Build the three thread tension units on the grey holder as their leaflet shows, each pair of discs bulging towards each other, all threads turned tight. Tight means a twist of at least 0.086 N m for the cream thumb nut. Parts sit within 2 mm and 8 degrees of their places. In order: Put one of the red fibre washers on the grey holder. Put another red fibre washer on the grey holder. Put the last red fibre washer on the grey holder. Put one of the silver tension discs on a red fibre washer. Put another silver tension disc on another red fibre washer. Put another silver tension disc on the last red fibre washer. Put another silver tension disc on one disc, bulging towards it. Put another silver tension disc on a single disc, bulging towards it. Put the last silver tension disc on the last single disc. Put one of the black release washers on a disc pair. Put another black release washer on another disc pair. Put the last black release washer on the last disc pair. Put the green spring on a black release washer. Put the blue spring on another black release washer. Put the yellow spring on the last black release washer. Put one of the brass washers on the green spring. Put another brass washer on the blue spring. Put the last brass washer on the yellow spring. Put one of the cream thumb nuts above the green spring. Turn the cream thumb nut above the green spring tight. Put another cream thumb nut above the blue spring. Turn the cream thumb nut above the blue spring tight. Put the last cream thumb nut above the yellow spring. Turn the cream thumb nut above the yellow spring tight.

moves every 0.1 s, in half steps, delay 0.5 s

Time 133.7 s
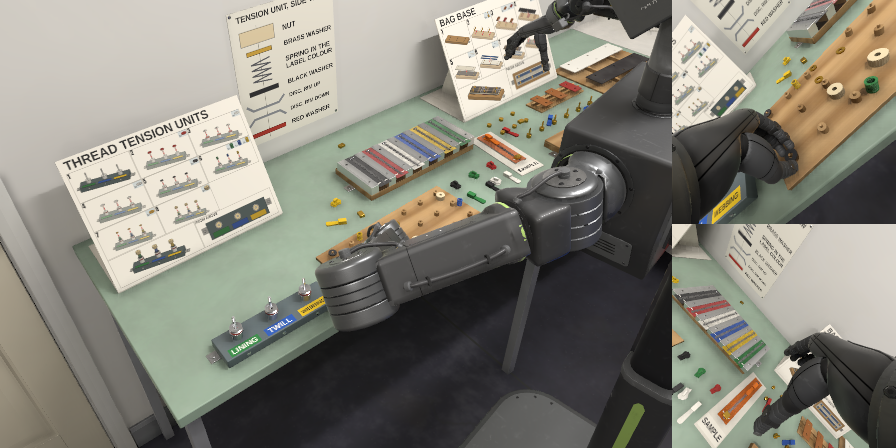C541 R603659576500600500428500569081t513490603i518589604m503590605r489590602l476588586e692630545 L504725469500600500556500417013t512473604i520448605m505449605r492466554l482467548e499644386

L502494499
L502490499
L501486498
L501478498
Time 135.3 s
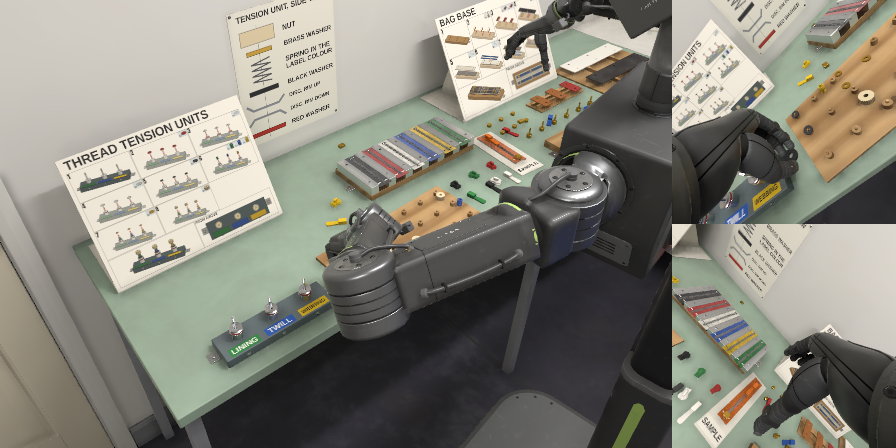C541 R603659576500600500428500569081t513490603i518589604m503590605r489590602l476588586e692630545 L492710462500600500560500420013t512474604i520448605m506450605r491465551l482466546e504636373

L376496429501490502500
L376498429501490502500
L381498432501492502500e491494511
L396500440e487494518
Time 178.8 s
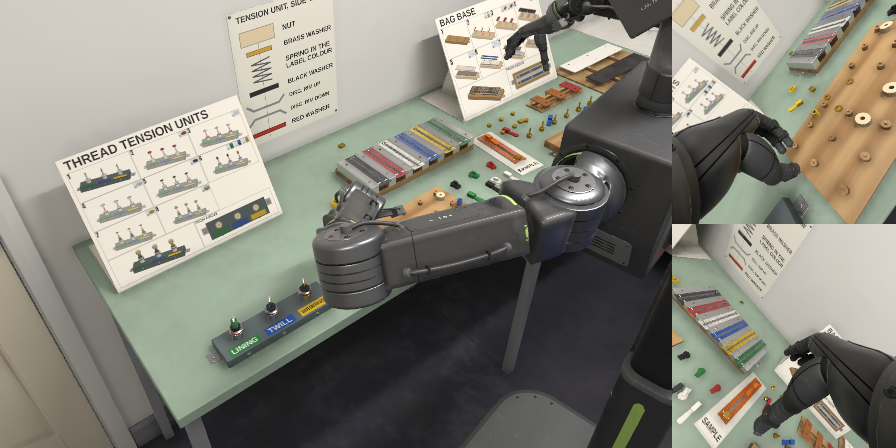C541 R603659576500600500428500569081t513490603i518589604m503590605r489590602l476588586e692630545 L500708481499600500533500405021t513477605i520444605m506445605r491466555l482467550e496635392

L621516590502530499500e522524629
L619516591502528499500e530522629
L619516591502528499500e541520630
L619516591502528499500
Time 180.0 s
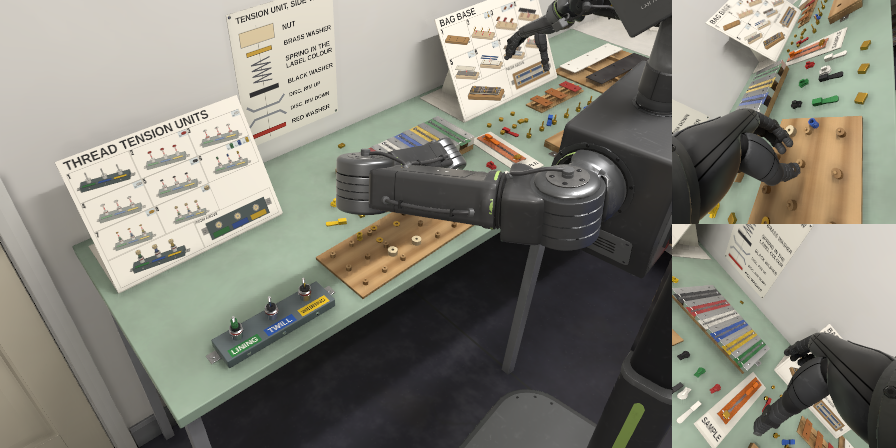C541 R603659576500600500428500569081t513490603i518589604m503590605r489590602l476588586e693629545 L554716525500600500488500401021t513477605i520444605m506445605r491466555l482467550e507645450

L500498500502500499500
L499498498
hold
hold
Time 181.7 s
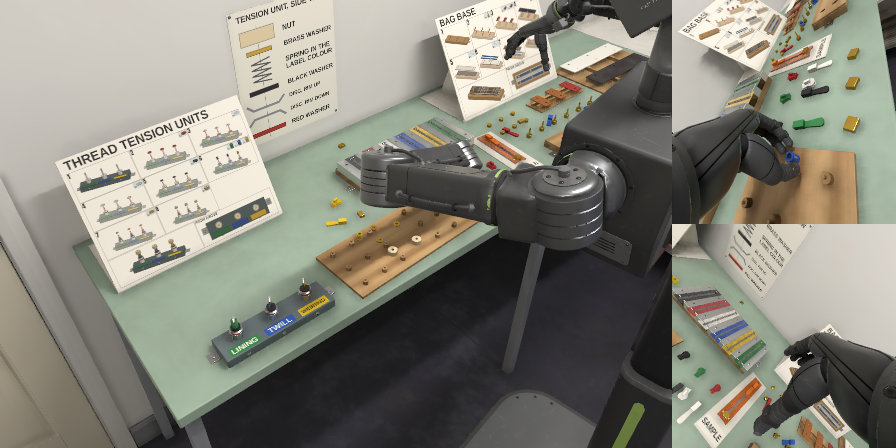C541 R603659576500600500428500569081t513490603i518589604m503590605r489590602l476588586e692630545 L563725532500600500484500401021t513477605i520444605m506445605r491466555l482467550e514652456

Lt500495500i500507500m500506500
Lt500495500i500506500m500506500
Lt500497499i499503499m500502499
Lt500492497i499503498m499502498r500500499l501500499
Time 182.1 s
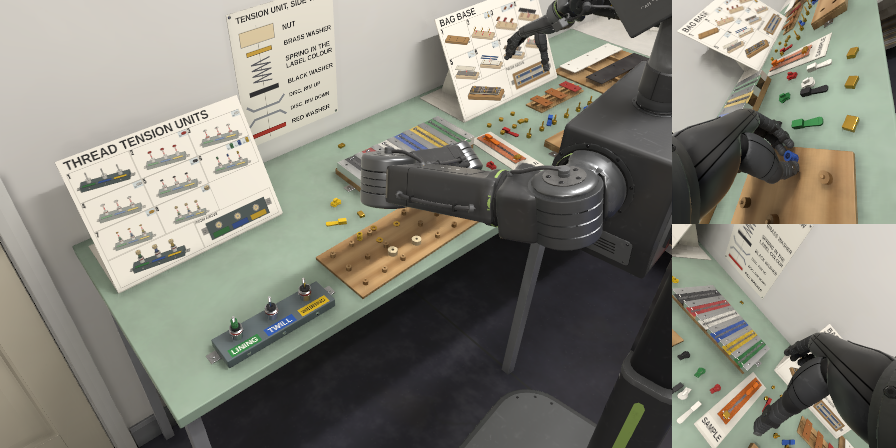C541 R603659576500600500428500569081t513490603i518589604m503590605r489590602l476588586e692630545 L563725532500600500484500401012t513473605i520447606m506449606r491466555l482467550e514652456

Lr500500497l501500498
hold
Lt501494498m500503498l500500498
Li499504499m500504498r500500498l500500498
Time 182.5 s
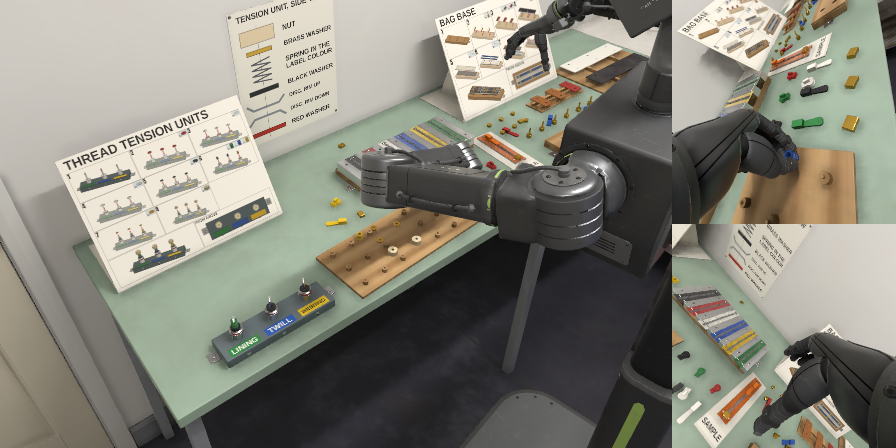C541 R603659576500600500428500569081t513490603i518589604m503590605r489590602l476588586e692630545 L563725532500600500484500401006t513471606i521452606m506453606r491466555l482467550e514652456

hold
hold
Lt500494498m500503499r500499498l500499499
hold
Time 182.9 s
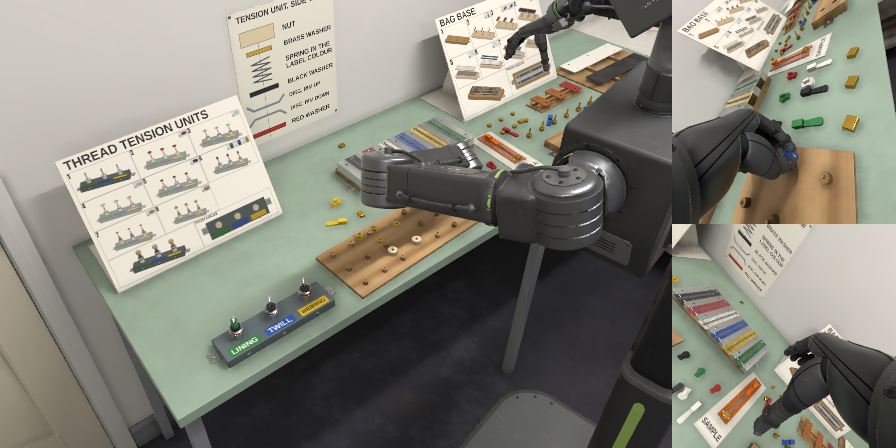C541 R603659576500600500428500569081t513490603i518589604m503590605r489590602l476588586e692630545 L563725532500600500484500401005t513470604i521452605m505453605r491466553l482467548e514652456

L497498497
hold
hold
hold
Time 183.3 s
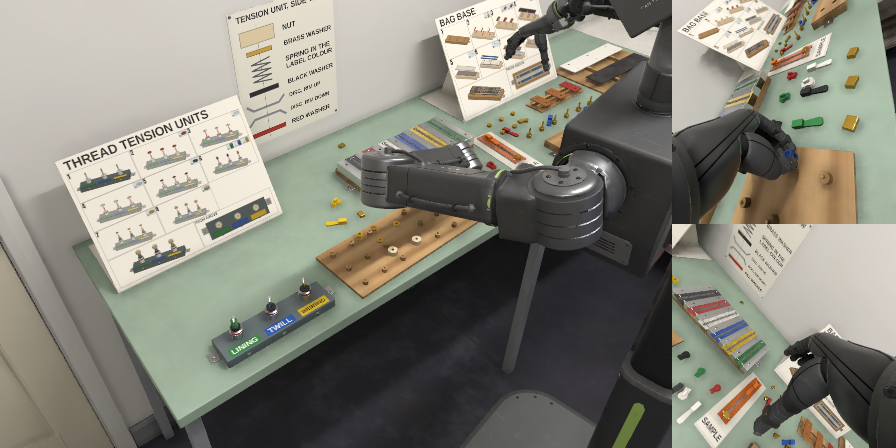C541 R603659576500600500428500569081t513490603i518589604m503590605r489590602l476588586e692630545 L563725532500600500484500401005t513470604i521452606m505453605r492466551l482467546e514652456

hold
L501486496
L499470496
L493448491500496500500e487462498
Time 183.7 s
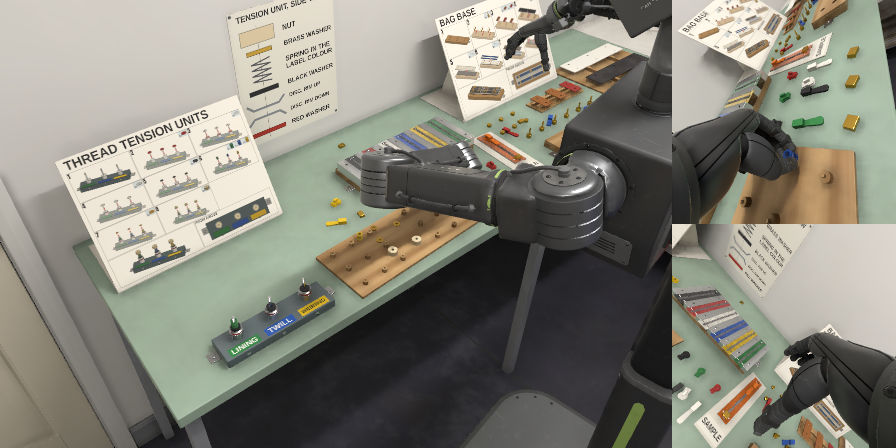C541 R603659576500600500428500569081t513490603i518589604m503590605r489590602l476588586e692630545 L563725532500600500484500401005t513470604i521452606m505453605r492465550l482466546e514652456

L485436484500492500500
L464442469500484500500
L442456450500478500500
L416470430500472500500
L397478417500470500500e441482402
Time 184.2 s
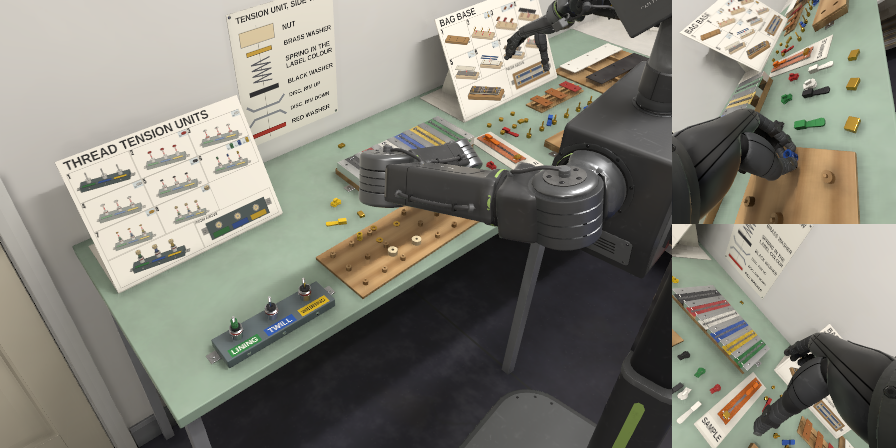C541 R603659576500600500428500569081t513490603i518589604m503590605r489590602l476588586e692630545 L562722532500600500484500401005t513470604i521452606m505453605r492465550l482466546e513650456

L389482409500470500500e442478390
L384484406500470500500e448476384
L383484402498470501500e454476376
L383486402498470501500e464480375
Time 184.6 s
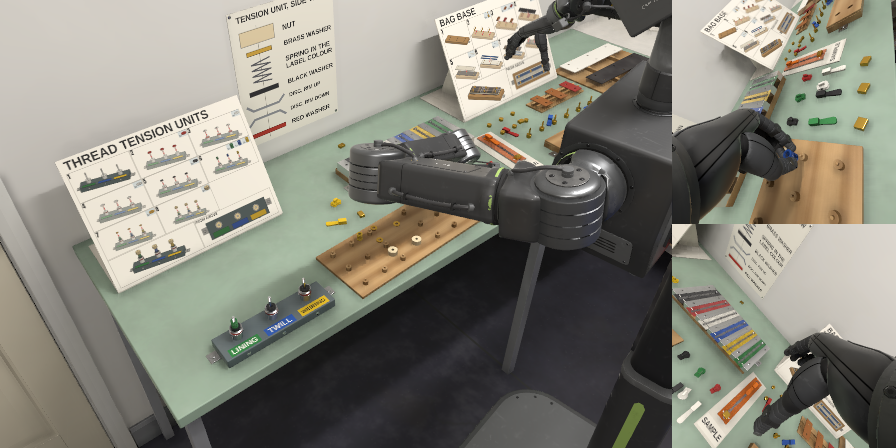C541 R603659576500600500428500569081t513490603i518589604m503590605r489590602l476588586e693629545 L555714526500600500494500400005t513470604i521452606m505453605r492465550l482466546e506645449

L383484402498470501500e472476373
L383484402500470500500e483478374
L381484403500470500500e491478374
L380486401498470501500e499480371
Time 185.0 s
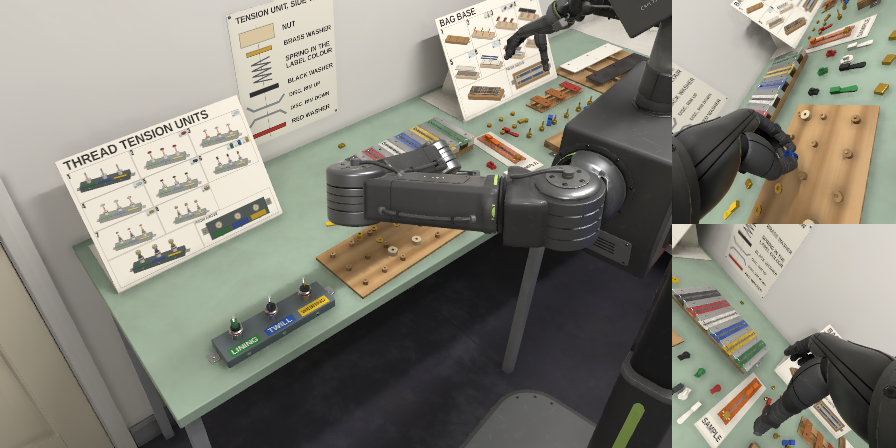C541 R603659576500600500428500569081t513490603i518589604m503590605r489590602l476588586e693629545 L538711512500600501511501401005t513470604i521452606m505453605r492465550l482466546e498642431

L383484402498470501500e507480377
L383484402498470501500e513476384
L383484402500470500500t499494499l500500499
L383484404500470500500
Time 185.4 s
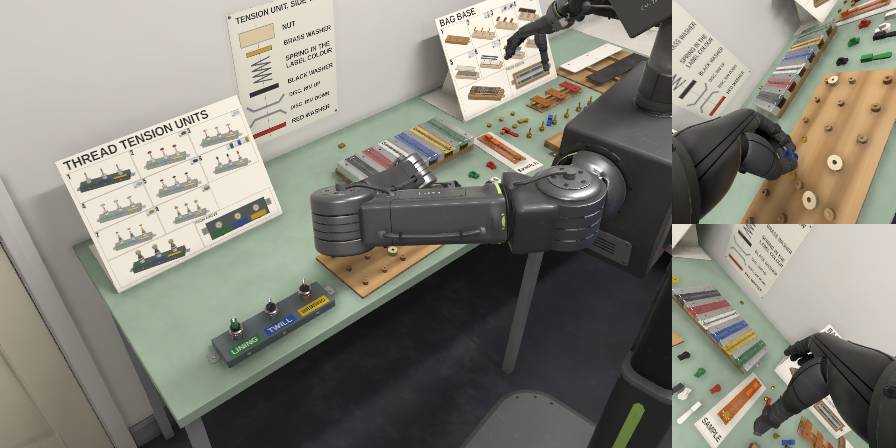C541 R603659576500600500428500569081t513490603i518589604m503590605r489590602l476588586e693629545 L520709498500600501526501404005t513470604i521452606m505453605r492465550l482466546e495639411

L383486404500468500500
L381486405500468500500
L383488404500470500500
L381490403498470501500
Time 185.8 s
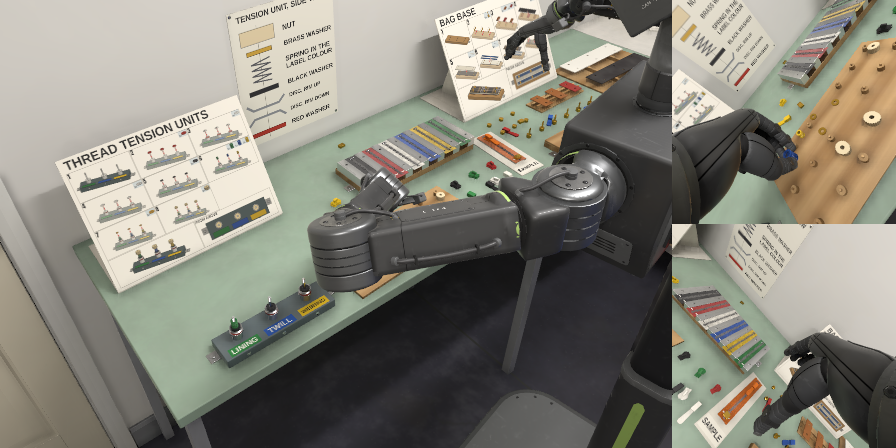C541 R603659576500600500428500569081t513490603i518589604m503590605r489590602l476588586e693629545 L502707483500600500541500409005t513470604i521452606m505453605r492465550l482466545e496635392

L383494402498474501500
L383496404498480501500
L391498410501486502500
L404500419
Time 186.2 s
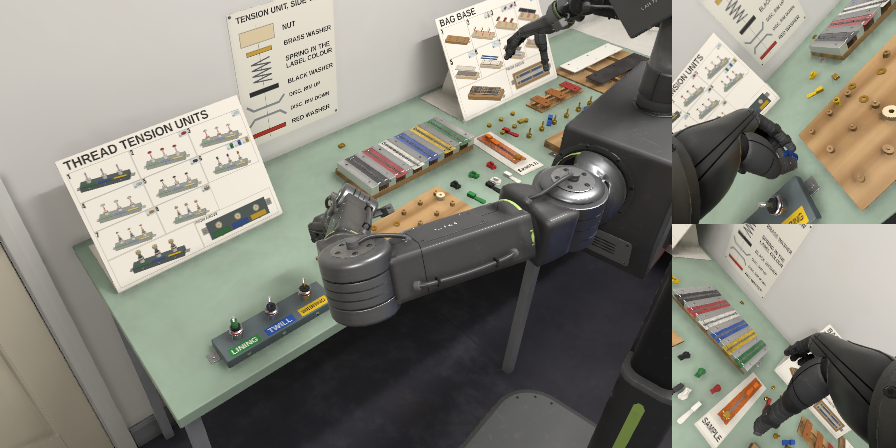C541 R603659576500600500428500569081t513490603i518589604m503590605r489590602l476588586e693629545 L484705468500600501556500417005t512470605i521452606m505453605r492465550l482466545e501634378

L429506439501496502500
L453514459
L474514476
L488508489
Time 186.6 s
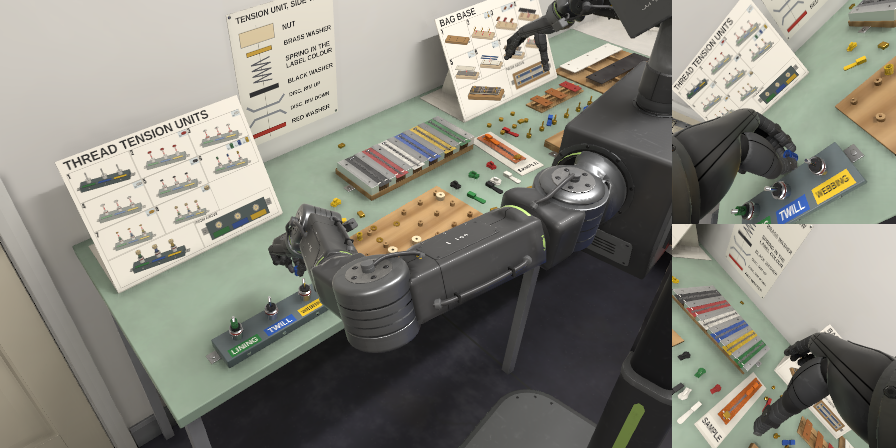C541 R603659576500600500428500569081t513490603i518589604m503590605r489590602l476588586e692630545 L466704453501600500565499424005t512470605i520452606m505453605r492465550l482466545e505634369

hold
hold
Lt501493498m500502499
hold
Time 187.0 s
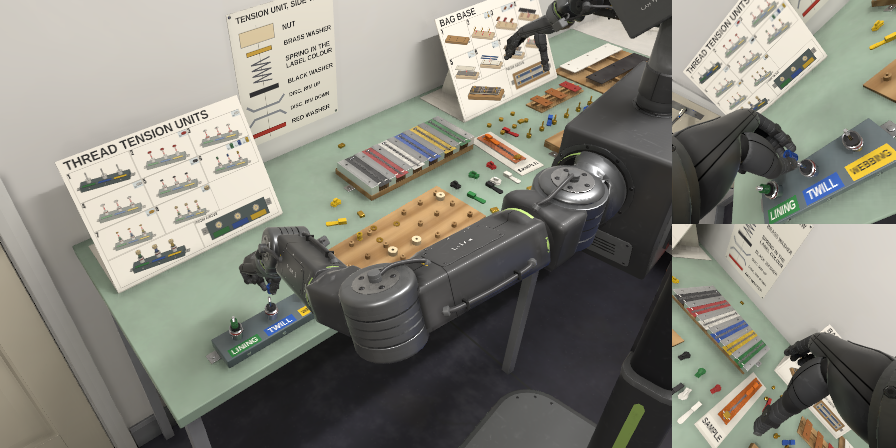C541 R603659576500600500428500569081t513490603i518589604m503590605r489590602l476588586e692630545 L456706445500600500566500425005t512470605i520452606m505453605r492465550l482466545e507635367

hold
hold
L502500501
hold
hold
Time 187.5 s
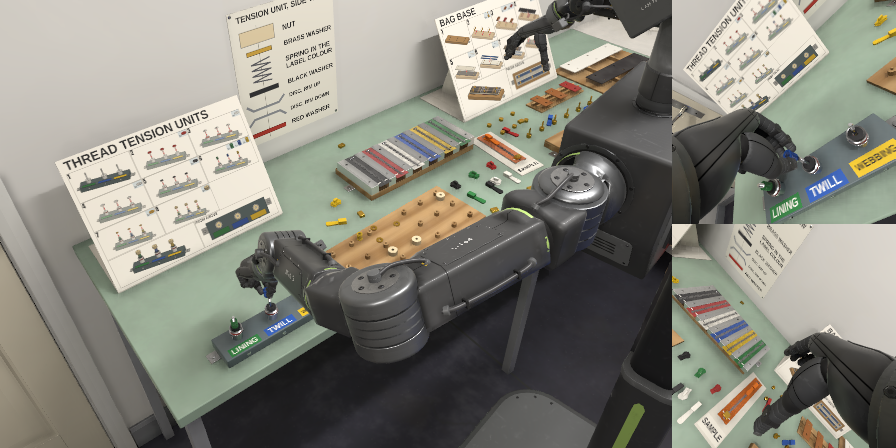C541 R603659576500600500428500569081t513490603i518589604m503590605r489590602l476588586e692630545 L456706445500600500566500425005t512470605i521452606m505453605r492465550l482466545e507635367

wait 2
L506500500
L506502500
L506506500
L504506499
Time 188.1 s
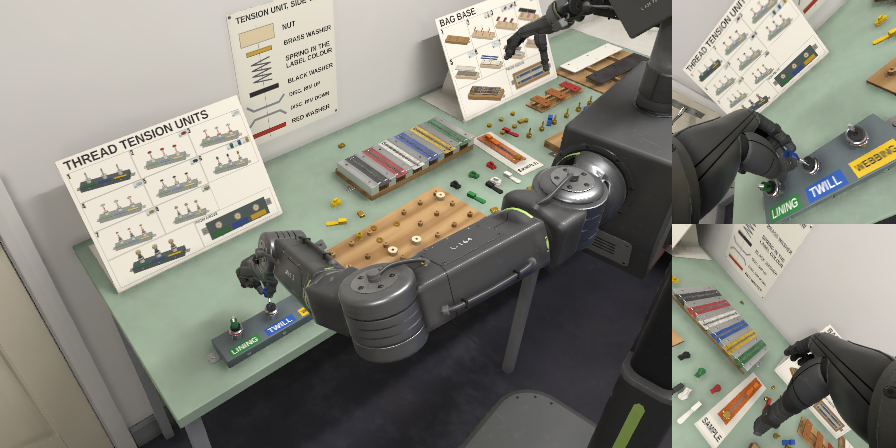C541 R603659576500600500428500569081t513490603i518589604m503590605r489590602l476588586e692630545 L456706445500600500566500425005t512470605i521452606m505452605r492465550l482466545e507635368

L504508499
L502508499e493494506
L502508499
L502508499
L501510498
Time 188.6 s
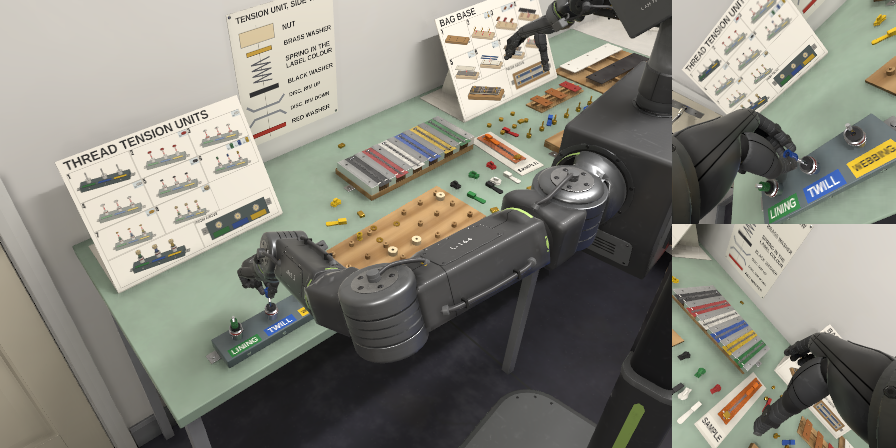C541 R603659576500600500428500569081t513490603i518589604m503590605r489590602l476588586e692630545 L456707445500600500566500425005t512470605i521452606m505452605r492465550l482466545e506635368

L501512498
L501514498
L502514499
L502516499
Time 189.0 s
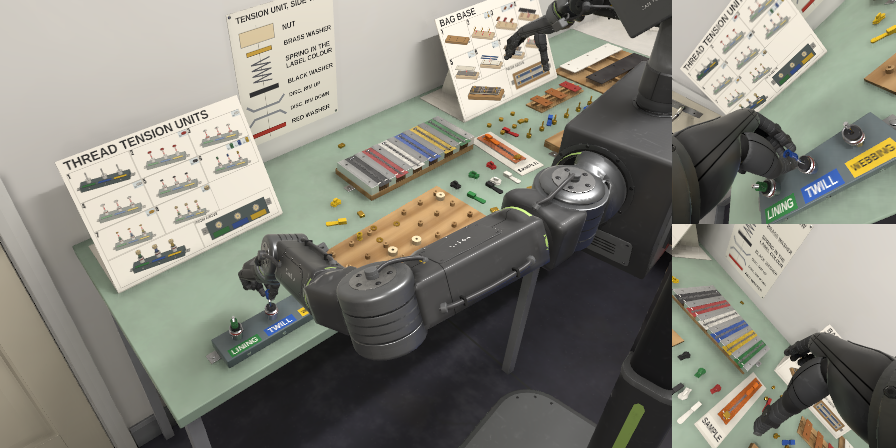C541 R603659576500600500428500569081t513490603i518589604m503590605r489590602l476588586e692629545 L457709445500600500566500425005t512470605i521452606m505452605r492465550l482466545e506634368

L502514499
L502514499
L502514499
hold
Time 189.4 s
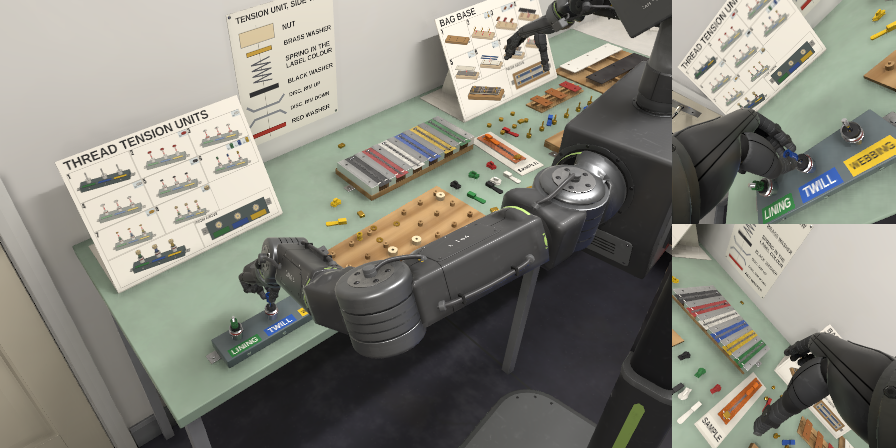C541 R603659576500600500428500569081t513490603i518589604m503590605r489590602l476588586e692629545 L456711445500600500566500425005t512470605i521452606m505452605r492465550l482466545e506635369

L501508498
hold
hold
hold
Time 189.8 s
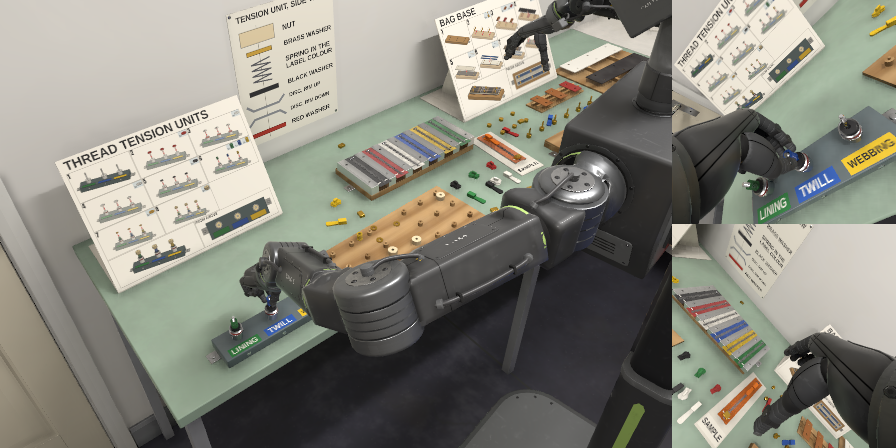C541 R603659576500600500428500569081t513490603i518589604m503590605r489590602l476588586e692629545 L457713445500600500566500425005t512470605i521452606m505452605r492465550l482466545e505635370

hold
Lt501497499i499502499m500502499
Lt500501500i500501500m500501500
Li500499500m500499500
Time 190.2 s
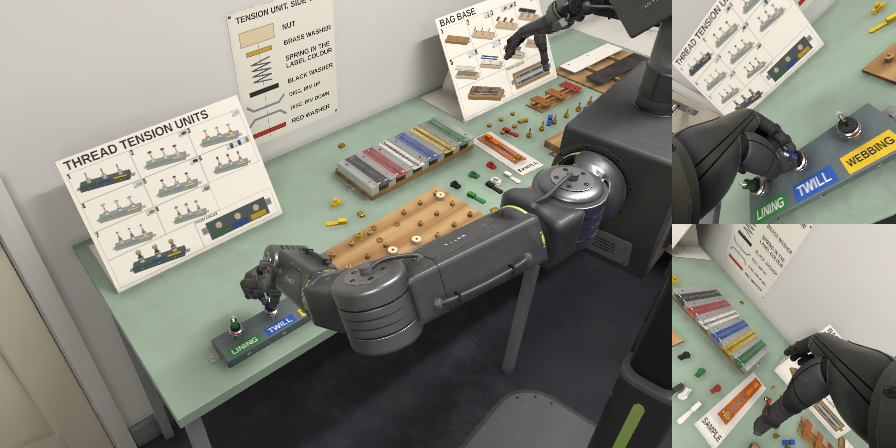C541 R603659576500600500428500569081t513490603i518589604m503590605r489590602l476588586e692629545 L457714445500600500566500425005t512470605i521452606m505452605r492465550l482466545e505635370

Lt500501500i500498500m500498500
Lt500502500i500497500m500497500
Lt500503500i500497500m500496500
Lt500504500i500496500m500495500r500500502l500500501
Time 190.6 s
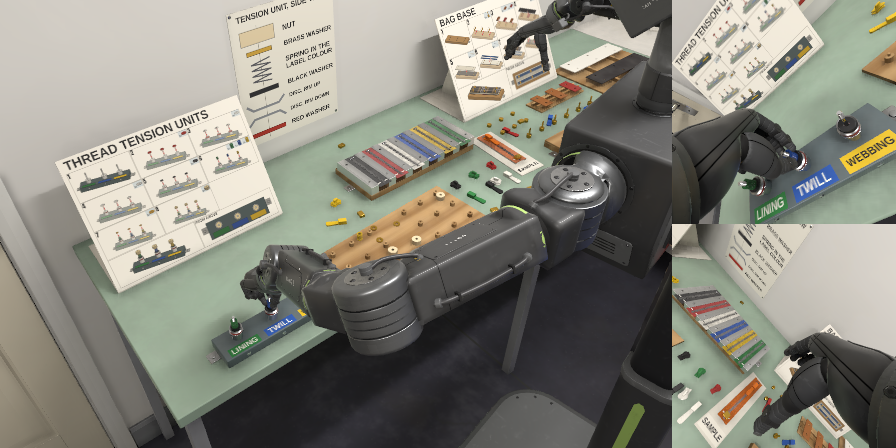C541 R603659576500600500428500569081t513490603i518589604m503590605r489590602l476588586e692629545 L457714445500600500566500425006t512471605i520452606m505453605r492465550l482466545e505635370

Lt500502500m500497500r500501503l501501502
Lr500502503l501502503
Lr500501503
L502492499l500500501
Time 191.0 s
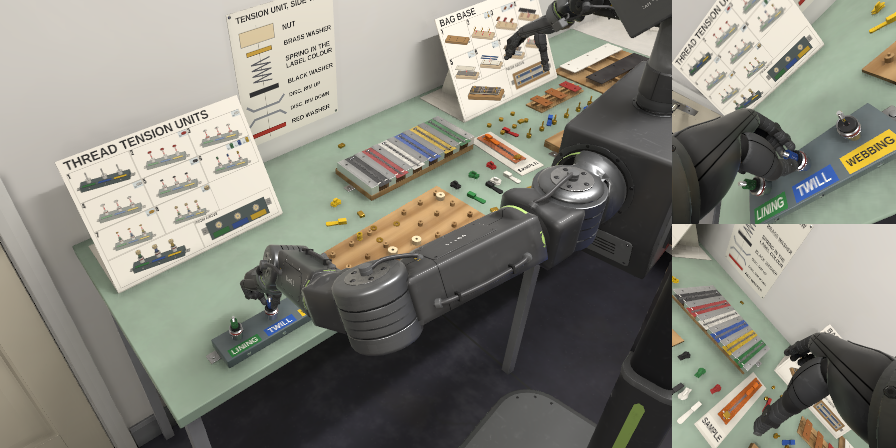C541 R603659576500600500428500569081t513490603i518589604m503590605r489590602l476588586e692629545 L457714445500600500566500425011t512473605i521449606m505450605r492465550l482466545e505635370

L502478499i499500500l500500501
L509460508r500500501l500500501
L519442522r500500501
L540442547500502500500t500502500i500498500m500498500l500500501
L561458574500504500500
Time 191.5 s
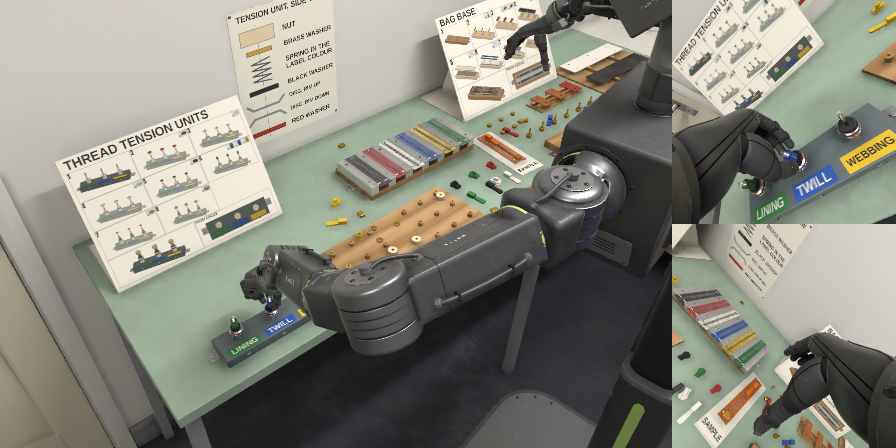C541 R603659576500600500428500569081t513490603i518589604m503590605r489590602l476588586e692629545 L457714445500600500566500425017t512475605i521446606m505447605r492467554l482468548e505635370

L580480598500506500500l500499501
L590496612500510500500e465494566
L594508617500512500500
L596514616500514500500
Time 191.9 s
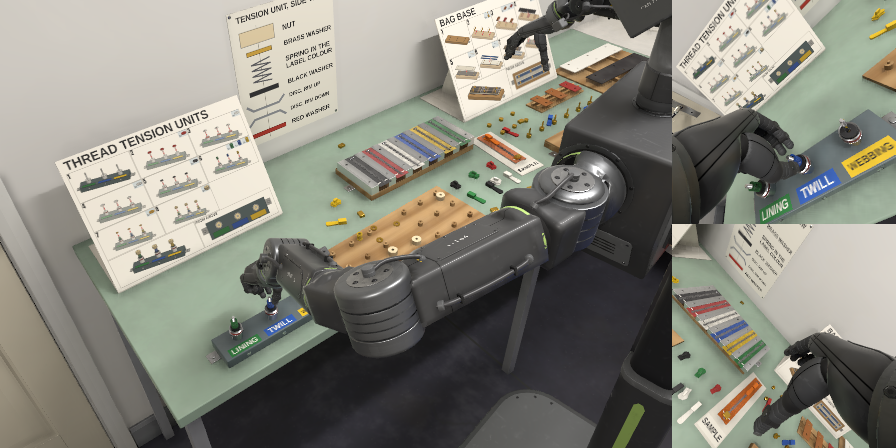C541 R603659576500600500428500569081t513490603i518589604m503590605r489590602l476588586e692629545 L458709447500600500566500425017t512475605i520446606m505447605r492467555l482468549e506634369

L595524614500514500500
L595530614502514499500
L593536615502514499500e477526615
L593538613502514499500e483528617
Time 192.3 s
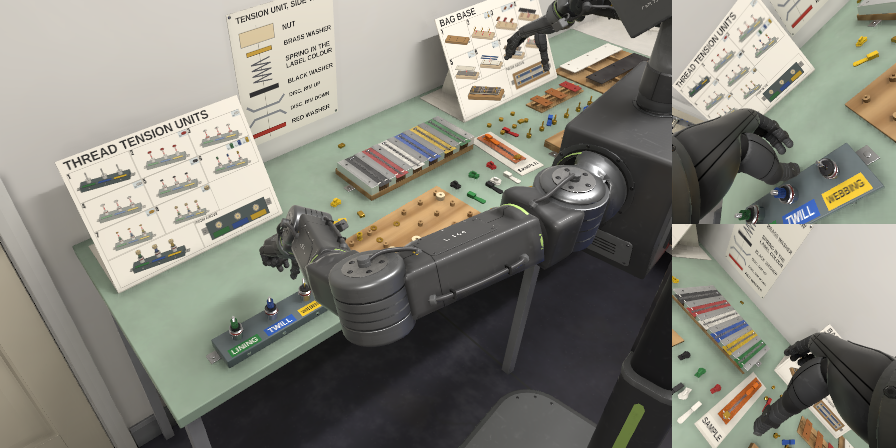C541 R603659576500600500428500569081t513490603i518589604m503590605r489590602l476588586e692630545 L469705462500600500564500423020t512477605i520444606m505445605r492467555l482467550e501634378

L589538608502514499500e491528621
L585536601502512499500
L572530584
L555524563
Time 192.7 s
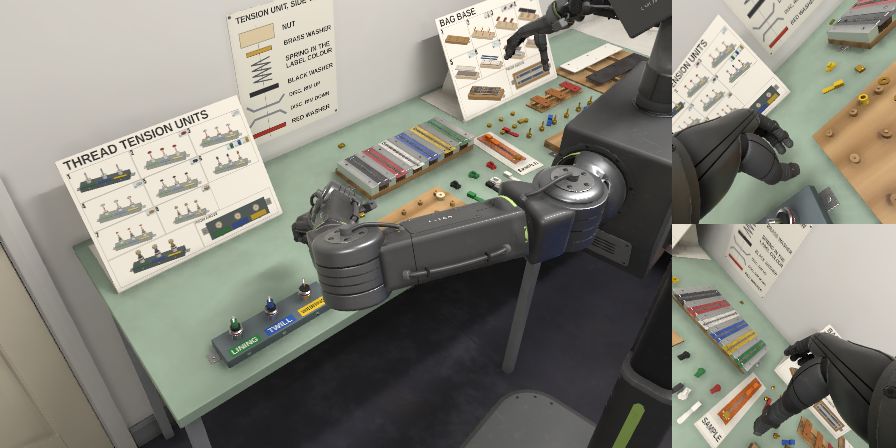C541 R603659576500600500428500569081t513490603i518589604m503590605r489590602l476588586e692630545 L483709480500600499558500418020t512477605i520444606m505445605r492467555l482467550e496636393

L537514541
L521508521
hold
hold
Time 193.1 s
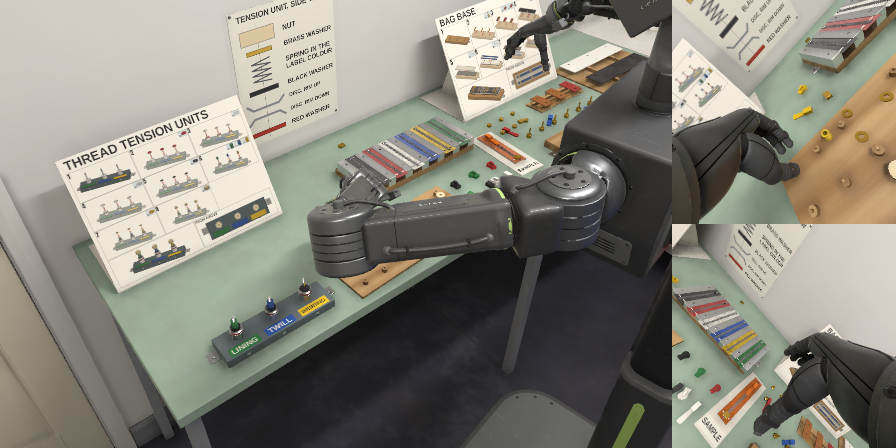C541 R603659576500600500428500569081t513490603i518589604m503590605r489590602l476588586e693629545 L496715497500600500552500415020t512477605i520444606m505445605r492467555l482467550e495641411

hold
hold
hold
hold
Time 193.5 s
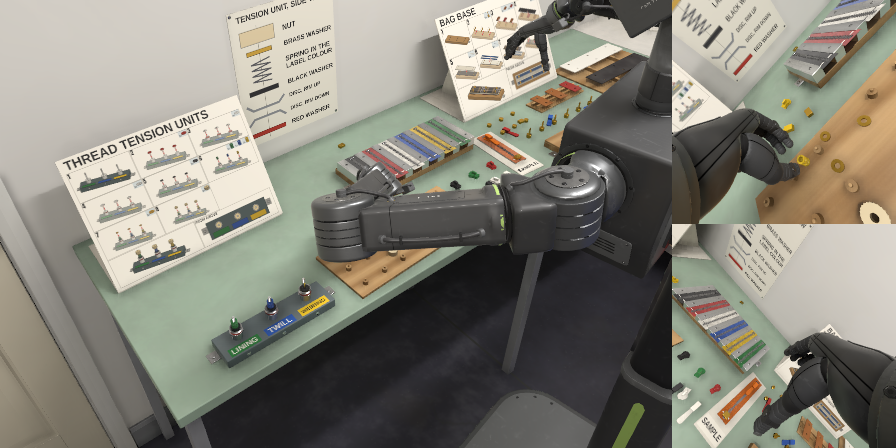C541 R603659576500600500428500569081t513490603i518589604m503590605r489590602l476588586e693629545 L502718504500600500551500414020t512477605i520444606m505445605r492467555l482467550e495643417

L499500496
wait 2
L499506496
L499514496
L499526496
L499534496
L497536497
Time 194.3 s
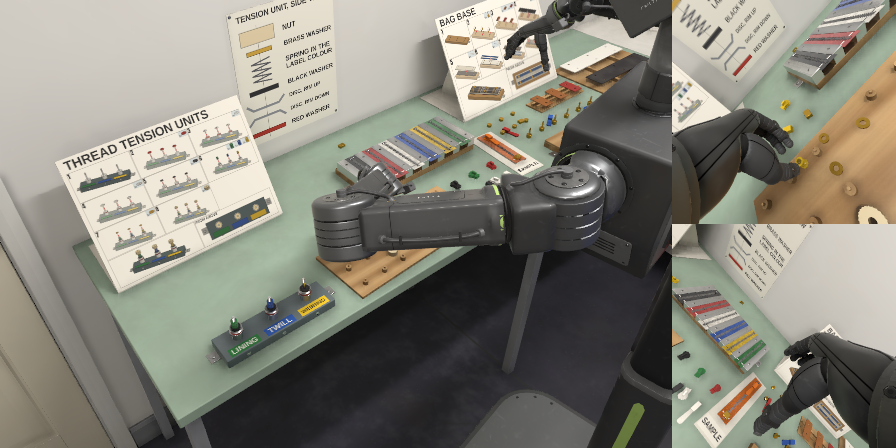C541 R603659576500600500428500569081t513490603i518589604m503590605r489590602l476588586e693629545 L502718504500600500551500414020t512477605i520444606m505445605r492467555l482467550e495643417

L497530497
L499520496
hold
hold
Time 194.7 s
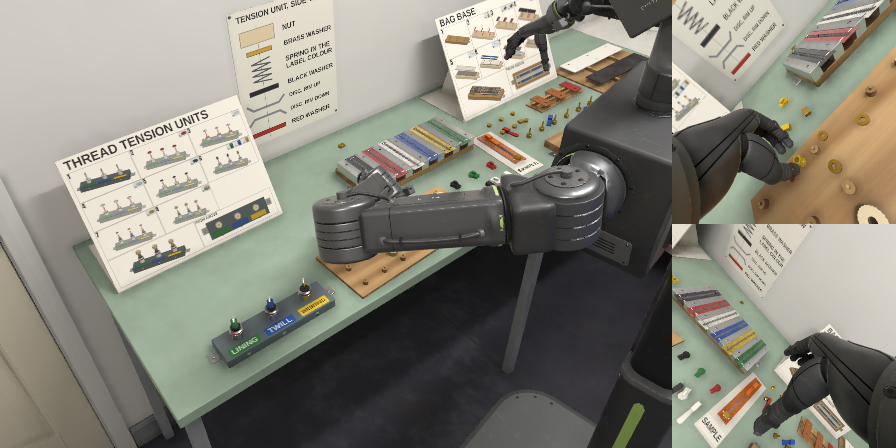C541 R603659576500600500428500569081t513490603i518589604m503590605r489590602l476588586e693629545 L502721504500600500551500414020t512477605i520444606m505445605r492467555l482467550e496645417

Lt501495500i500504500m500503500
Lt501493500i500506500m500505500
Lt500493500i500506500m500506500
Lt500493500i500506500m500506500
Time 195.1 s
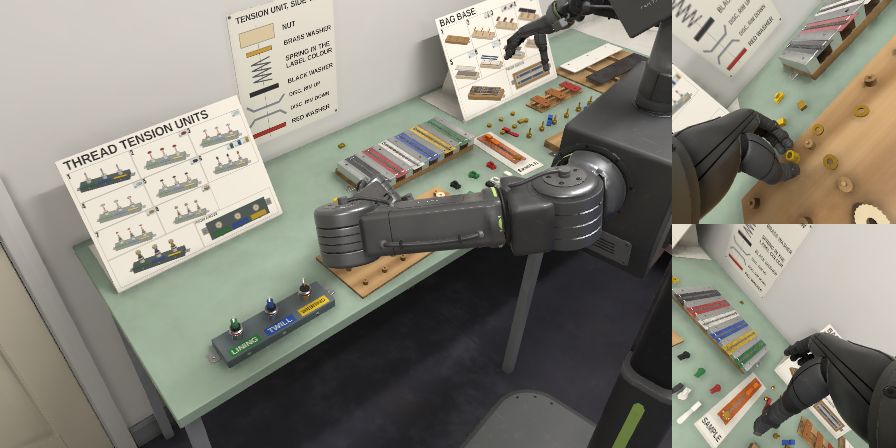C541 R603659576500600500428500569081t513490603i518589604m503590605r489590602l476588586e693629545 L501725504500600500551500414020t512477605i520444606m505445605r492467555l482467550e496648417

Lt500497500i500505500m500506500
Lt500499499i500501499m500506499
hold
Lt501490497i499505498m500501498
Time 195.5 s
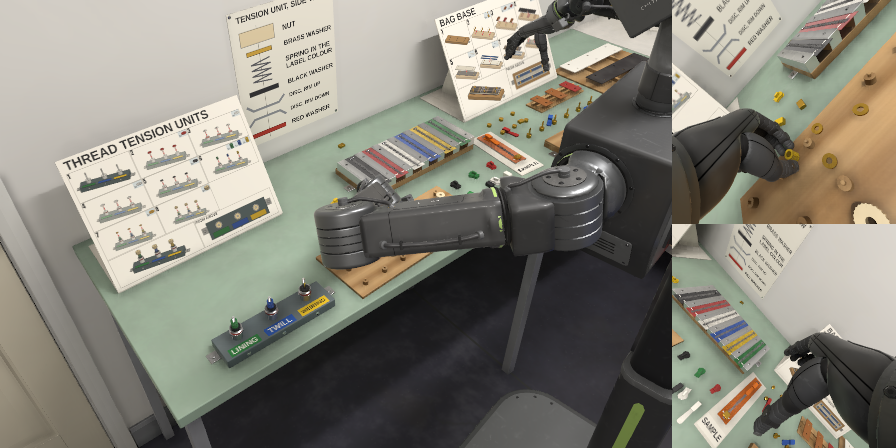C541 R603659576500600500428500569081t513490603i518589604m503590605r489590602l476588586e693629545 L501725504500600500551500414010t513472605i520449606m505449606r492467555l482467550e496648417

Li499506499m500500499r500499498l501500498
Lr500500498
Lt501492498m500503499r500500498
Lr500500498l500500498
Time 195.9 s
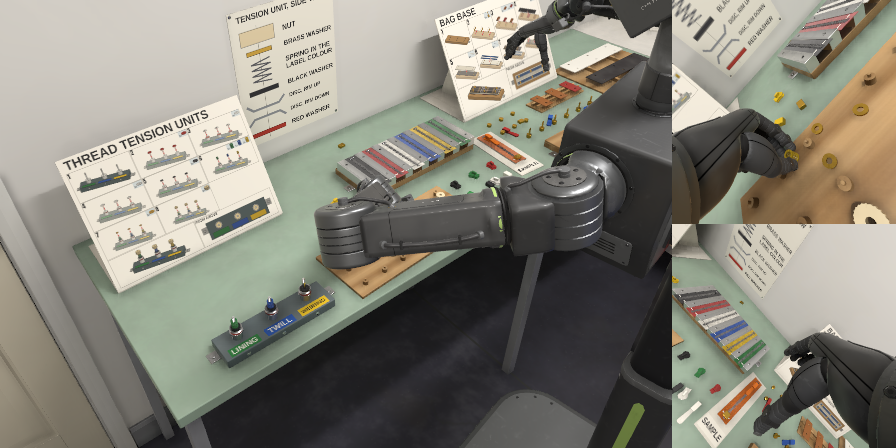C541 R603659576500600500428500569081t513490603i518589604m503590605r489590602l476588586e693629545 L501725504500600500551500414007t512472605i520451606m505454606r492467555l482467550e496648417

hold
hold
L501486498
L499470498e496478499
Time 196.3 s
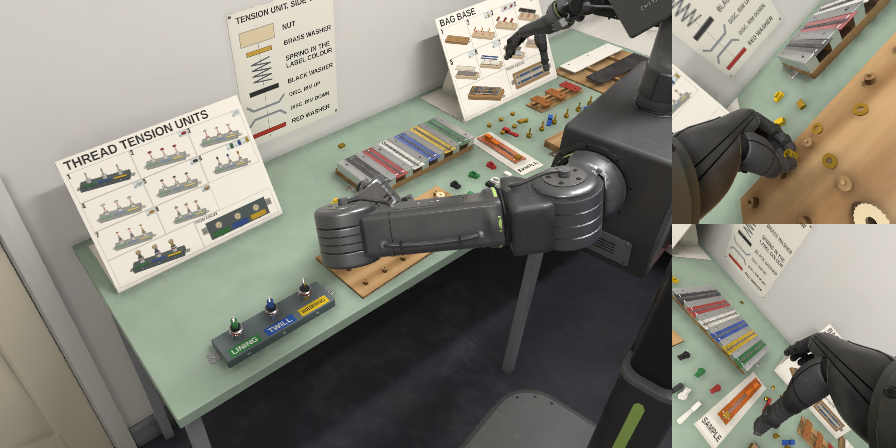C541 R603659576500600500428500569081t513490603i518589604m503590605r489590602l476588586e693629545 L501725504500600500551500414005t512469605i521451606m505452605r492466553l482467548e496648417

L496448493e493466490
L491434482500496500500e491458476
L478434459500492500500e491460455
L462444434500490500500e493464431
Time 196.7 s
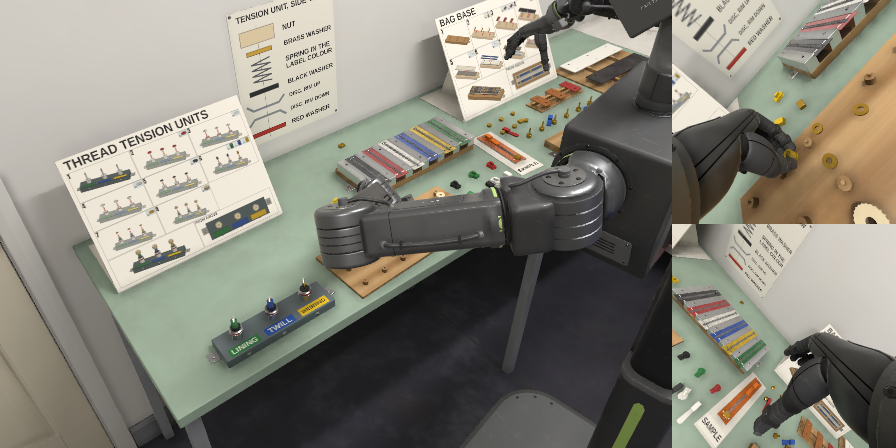C541 R603659576500600500428500569081t513490603i518589604m503590605r489590602l476588586e693629545 L501725504500600500551500414005t512470605i521451606m505453605r492466552l482467547e496648417

L443454408500488500500t502492498r500499499l500499499e496464407
L431460391500488500500t502491498i499506498
L424462380500486500500r500499499
L423464374499486498500r500499499
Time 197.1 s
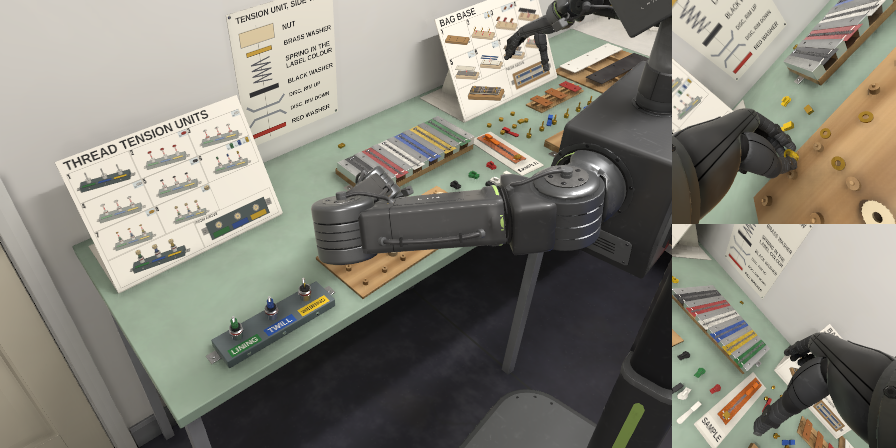C541 R603659576500600500428500569081t513490603i518589604m503590605r489590602l476588586e693629545 L500717502500600500552500415005t512470605i521451606m505453605r492466552l482467547e495642414

L422466373499488498500m500504498l500500499
L423468374
L426476380498494501500
L434486392
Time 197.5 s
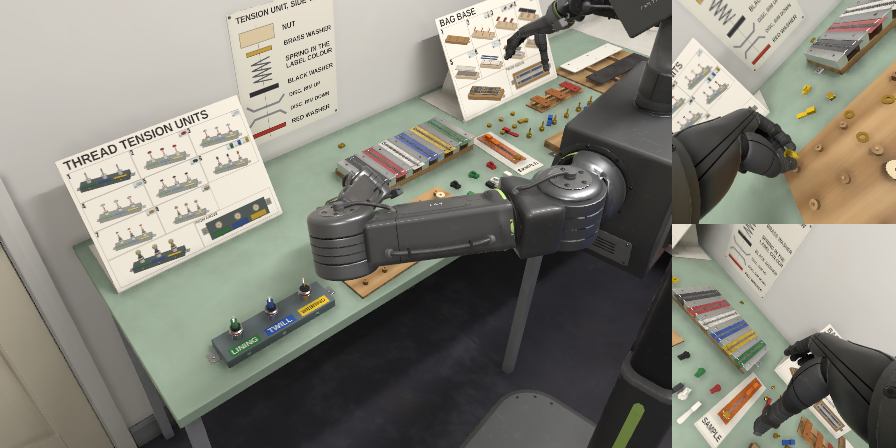C541 R603659576500600500428500569081t513490603i518589604m503590605r489590602l476588586e693629545 L491710487499600501558501418005t512469605i521452606m505453605r492465551l482466546e495637398

L452502418
L468512445
L483514470
Lt502492497m499502499
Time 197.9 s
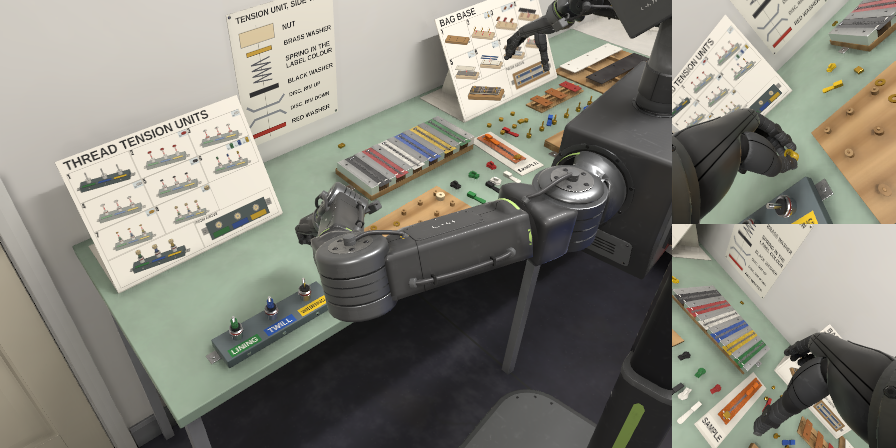C541 R603659576500600500428500569081t513490603i518589604m503590605r489590602l476588586e693630545 L479705468500600500562500421005t512469605i521452606m506453605r492465550l482466545e501635379

Ll501500501
Lt502492498
hold
hold
